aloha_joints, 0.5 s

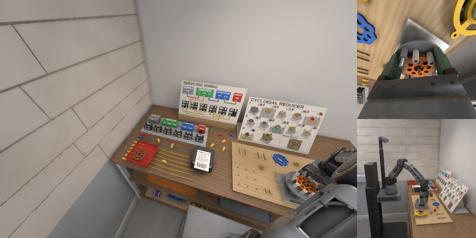R joints 41 35 93 0 52 6, 435 -324 96, 0 0 -100, -73 -68 0, 75. Torso joints 463. Base. Head 18 42. Camera 20 192 697, 71 23 -67, 31 -95 0
[0.714, 0.606, 1.630, 0.004, 0.904, 0.107, 0.79, 0.463, 0.000, 0.000, 0.000, 0.313, 0.733]

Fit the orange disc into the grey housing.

[0.714, 0.614, 1.629, 0.004, 0.896, 0.107, 0.95, 0.463, 0.000, 0.000, 0.001, 0.312, 0.733]
